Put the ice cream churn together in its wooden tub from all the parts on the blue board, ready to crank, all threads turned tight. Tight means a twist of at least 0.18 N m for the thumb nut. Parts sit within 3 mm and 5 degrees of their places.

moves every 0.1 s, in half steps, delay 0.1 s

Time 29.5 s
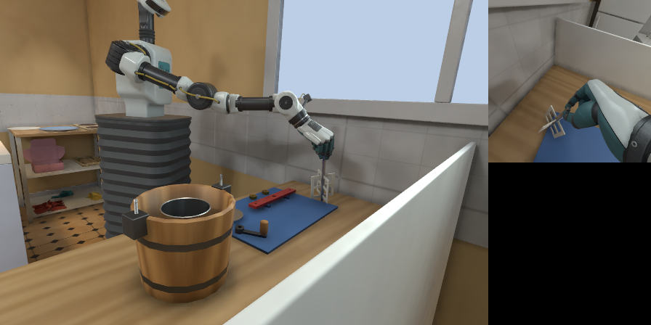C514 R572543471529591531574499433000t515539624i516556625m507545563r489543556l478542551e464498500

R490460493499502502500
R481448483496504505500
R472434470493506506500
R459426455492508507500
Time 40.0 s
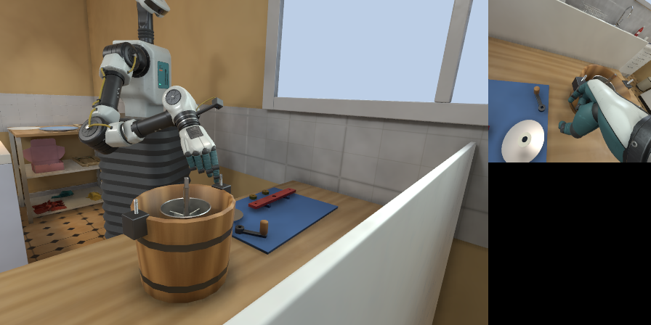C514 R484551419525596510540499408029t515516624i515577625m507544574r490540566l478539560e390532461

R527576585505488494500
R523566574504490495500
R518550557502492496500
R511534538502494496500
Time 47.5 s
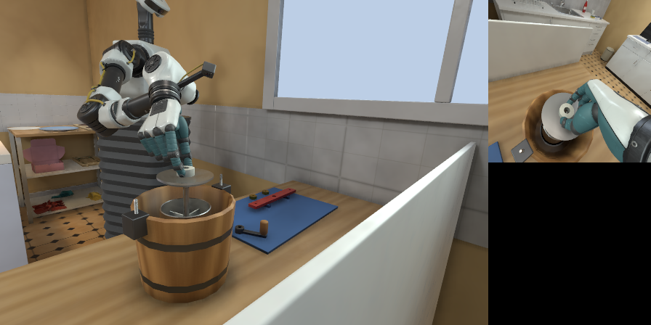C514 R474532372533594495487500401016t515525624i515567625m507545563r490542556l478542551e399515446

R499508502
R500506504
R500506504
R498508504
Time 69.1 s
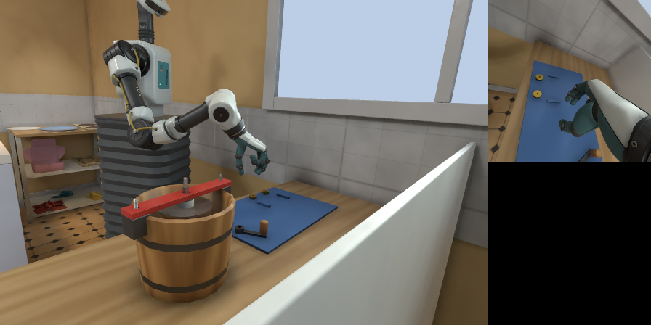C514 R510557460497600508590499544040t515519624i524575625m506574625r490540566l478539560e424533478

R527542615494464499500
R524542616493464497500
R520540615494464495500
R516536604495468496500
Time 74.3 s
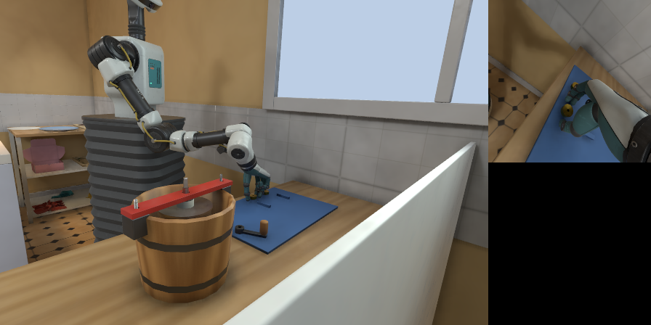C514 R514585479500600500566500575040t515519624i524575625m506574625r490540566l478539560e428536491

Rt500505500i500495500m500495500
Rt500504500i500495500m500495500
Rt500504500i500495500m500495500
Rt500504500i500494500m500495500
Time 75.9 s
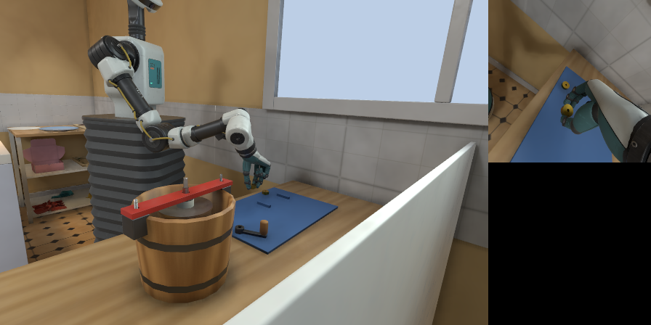C514 R512570470499600500567501574021t515528624i524564625m507564625r490540559l479540554e429535485

R474426403500508500500
R474430403500508500500
R472432402500508500500r500501499l500501499
R470434401500508500500
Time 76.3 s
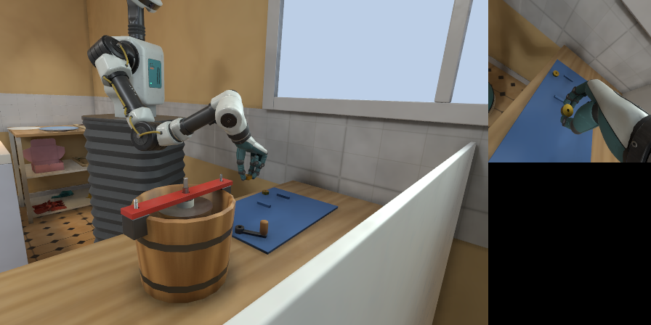C514 R507556450499600501571500570021t515528624i524564625m507564625r490541557l478541552e426532469

R469434400497510501500
R469436398497510501500t502514496r499501499l500501499
R469438398500510500500
R468440396500510500500
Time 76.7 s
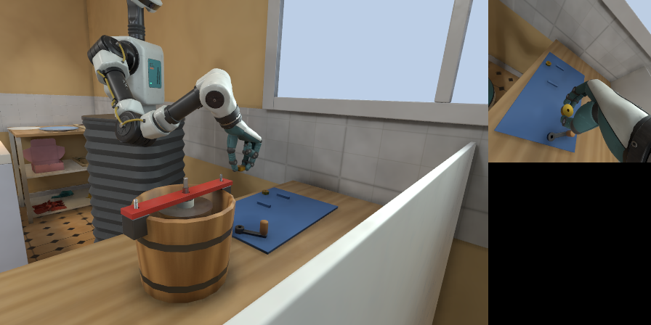C514 R500544429499600500575501566021t515528624i524564626m507564625r490542556l478542551e422525451

R468444396500512500500
R468450396498512499500
R469462398498512499500
R472480406499510497500
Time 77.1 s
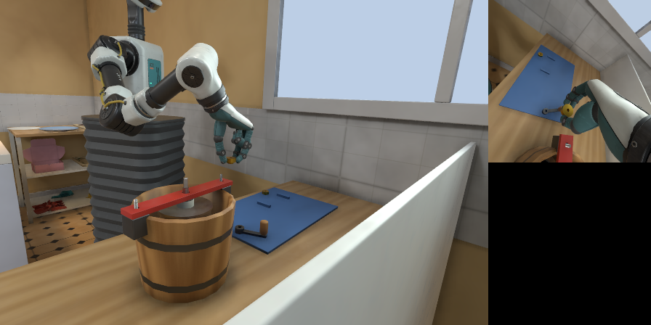C514 R494534407499600500581501559021t516528624i524564626m507564625r490543556l478542551e418514437

R479498427501510498500
R488512453
R495514478498504499500
hold
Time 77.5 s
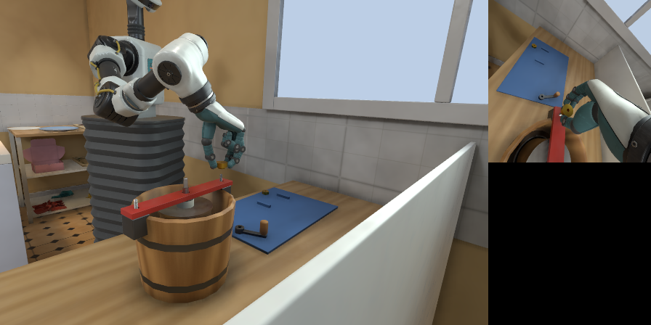C514 R490535393500600501584500555021t516528624i524564626m507564625r490543556l478542551e418506432

hold
hold
R497496503
hold
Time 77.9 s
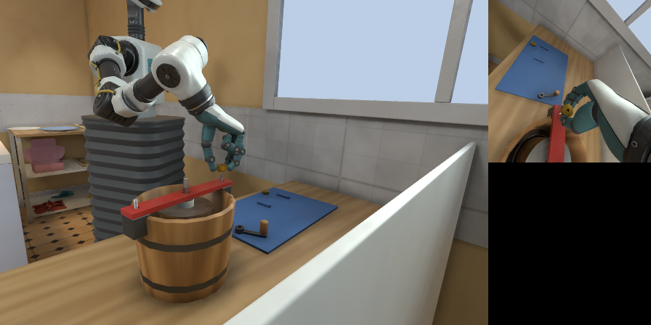C514 R490535393500600500584500554021t516528624i524564626m507564625r490543556l478542551e417506432

R497496503
R496496505
hold
hold
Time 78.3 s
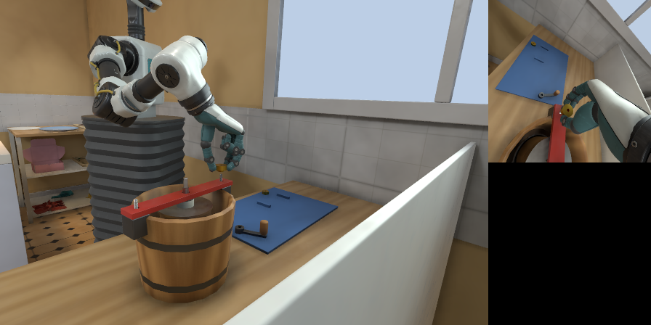C514 R490535393500600500584500554021t516528624i524564626m507564625r490543556l478542551e417506432

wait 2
R500498504
R500502504
R500506504
R498508504
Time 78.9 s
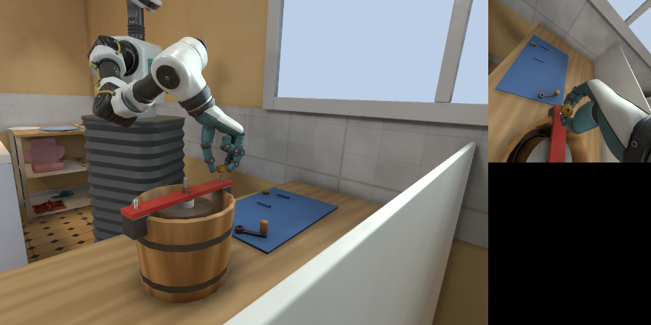C514 R490536393500600500584500554021t516528624i524564626m507564625r490543556l478542551e417507432

R498508504
R498506504
R498506504
R499506502
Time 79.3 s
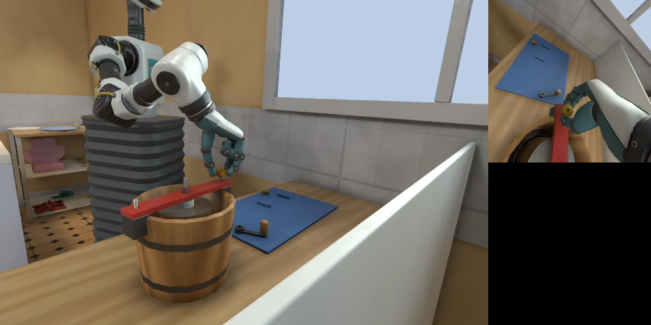C514 R490539393500600500584500554021t516528624i524564626m507564625r490543556l478542551e417507432

R498506504t500514497
R498504504
R498502504
hold
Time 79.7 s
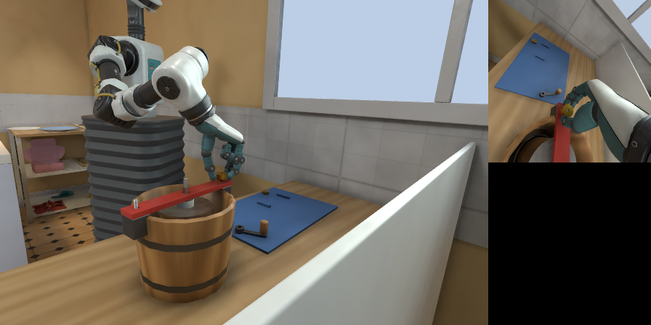C514 R490540393500600500584500554021t515528625i524564626m507564625r490543556l478542551e417508433

R498496504
hold
hold
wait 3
R499496502500522500500
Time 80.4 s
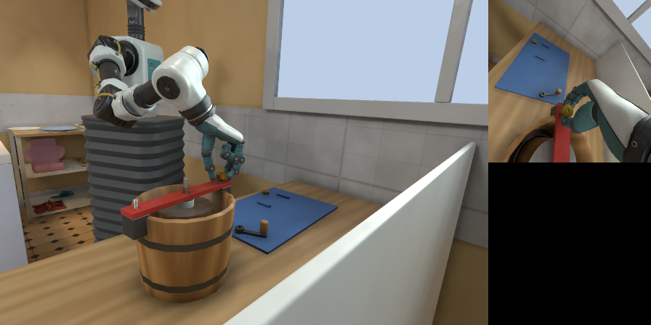C514 R490540393500600500584500554021t515528625i524564626m507564625r490543556l478542551e417508433

R498496504500546500500
R498494504500562500500
R498494504498572499500
R498494504498584499500t503515496m499493498
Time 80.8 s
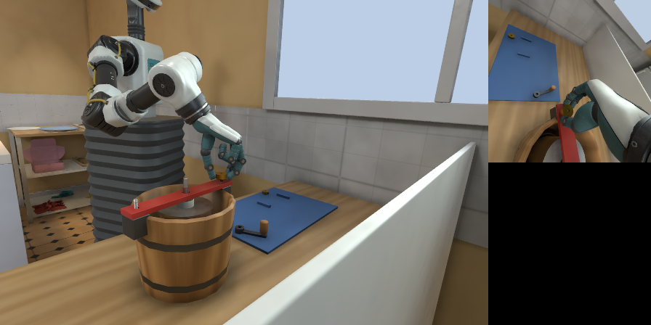C514 R490540393499600500597500525021t514528625i524563625m507565625r490543556l478542551e410513433

R500494504500594500500
R501494503500604500500
R501494503500612500500
R500494504498610499500
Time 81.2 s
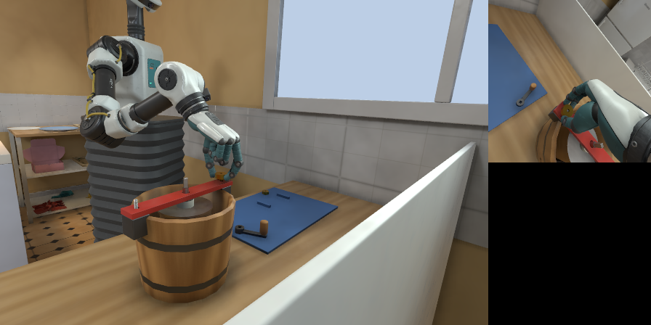C514 R490540393500600500591500459021t514528625i524563625m506564625r490543556l478542551e405523438

R501494503498606499500
R499494502500602500500
R499494502499602502500
R499494502499606502500
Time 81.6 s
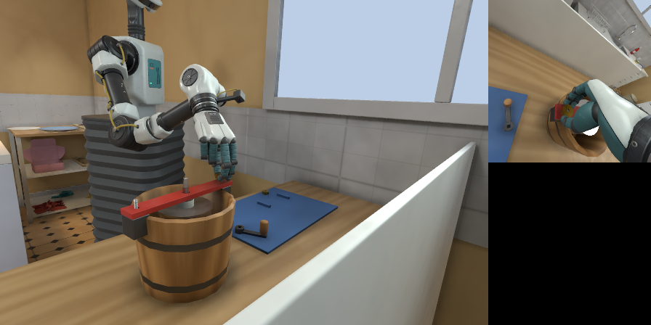C514 R490540393501600500540500408021t514528625i524563625m506564625r490543556l478542551e417528452

R499494502501610503500
R499494502501610503500
R499494502499606502500t504515496
R499494502499596502500
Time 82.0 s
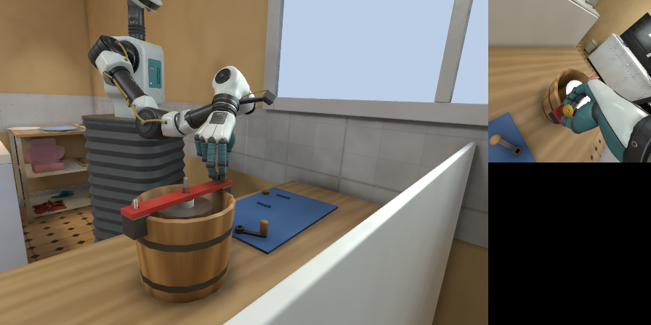C514 R490540393501600500467500406021t514528625i524563625m506564625r490543556l478542551e434521459

R499494502499578502500
R497494503502548501500
R497494503502520501500
hold
